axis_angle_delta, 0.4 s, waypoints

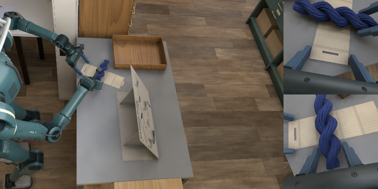R 536 134 23, 34 54 -77, 85 -52 1, 53. L 485 250 17, 55 -35 -76, -53 -85 0, 89. Base. Camera 291 -816 1448, 29 48 -83, 95 -24 19

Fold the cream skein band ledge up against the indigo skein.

right position: 0.0 -0.1 -0.7; rotation: -0.76 0.65 0.03 1.3; gripper: 4.3
left position: 0.5 -0.3 1.7; rotation: 0.54 0.84 0.00 14.0; gripper: 8.4
base: 0.0 0.0 0.0
